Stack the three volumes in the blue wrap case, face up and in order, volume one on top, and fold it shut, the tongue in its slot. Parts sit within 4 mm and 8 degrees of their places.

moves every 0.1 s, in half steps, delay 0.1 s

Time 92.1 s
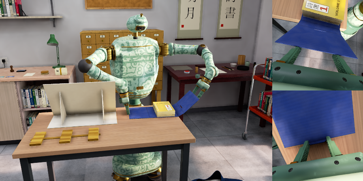C518 R487670645517598501509500400049e420576623 L606640654448586495491501600091e636566724

L417450493501500490500
L419470494500500484500
L431494495502500474500
L446514498503500469500e485472447
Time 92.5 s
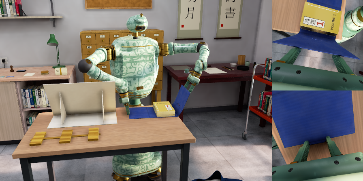C518 R487670645517598501509500400049e420576623 L591633653457590496491501600091e636562722

L458526498503500464500
L464528497502500462500
L470526498502500462500
L477526499503500464500
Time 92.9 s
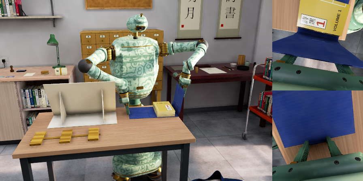C518 R487670645517598501509500400049e420576623 L582639653485599499491500600091e630556706

L483524498502500467500
L490524499501500472500
L505522502500500479500
L518522504502500487500
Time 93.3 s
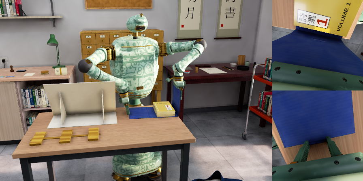C518 R487670645518598501509500400049e420576623 L580643652506600500491501600091e623554695

L523526505501502493500e501520497
L523530504502502495500e510530506
L516528505
L511520503500500500500
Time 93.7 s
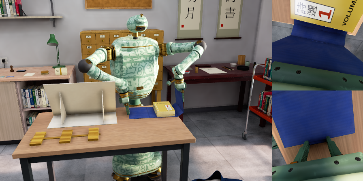C518 R487670645517598501509500400049e420576623 L584648652511599500491501600091e624556695

L505512502
hold
hold
hold
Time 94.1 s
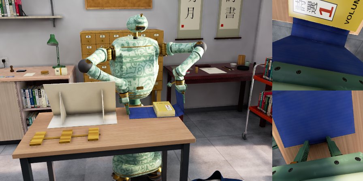C518 R487670645517598501509500400049e420576623 L585650652511599500491501600091e624558695

L496500502499500507500
L495500503500500516500
L492500502498500526500
L489498501498500533500
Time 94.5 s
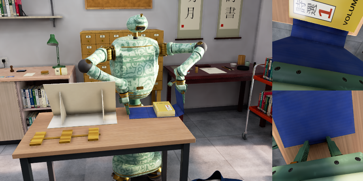C518 R487670645517598501509500400049e420576623 L584650653504600500491500600091e626559697

L488496502498498538500
L485496501496498539500
L481496499496500539500
L478498498498500538500
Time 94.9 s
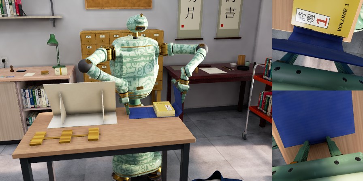C518 R487670645517598501509500400049e420576623 L581649653475597497491500600091e632565708

L477498499498500538500
L477498499495500537500
L472500499495500537500
L470504498497500536500
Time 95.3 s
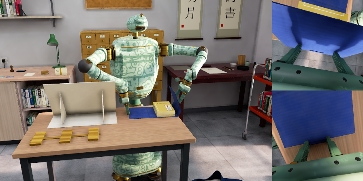C518 R487670645517598501509500400049e420576623 L577649652453588495491501600091e633570713

L466506496498500533500
L461510496498500526500
L460516497498500517500
L461522499
